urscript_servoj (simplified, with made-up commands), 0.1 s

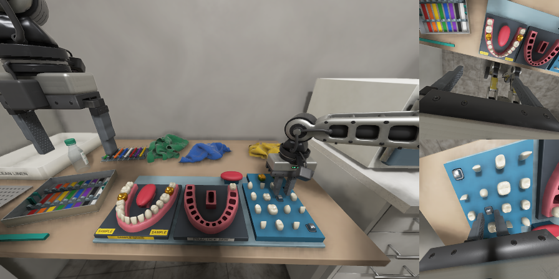R joints 116 45 -119 101 -74 77 -130, 454 -217 66, 0 0 -100, 1 100 0, 22. L joints 139 54 -103 106 -55 108 -126, 352 244 273, 0 0 -100, 0 -100 0, 110. Torso joints 228. Base. Camera 132 1 395, 90 1 -43, 1 -100 0
right: servoj([2.0236, 0.7818, -2.0758, 1.7568, -1.2861, 1.3463, -2.2725])
right: rq_move(203)
left: servoj([2.4216, 0.9468, -1.8045, 1.8439, -0.9651, 1.8815, -2.2049])
left: rq_move(0)
set_torso([0.228])
set_base([0.000, 0.000, 0.0000])

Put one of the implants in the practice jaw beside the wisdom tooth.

right: servoj([2.0012, 0.7828, -2.0835, 1.7644, -1.3063, 1.3241, -2.2639])
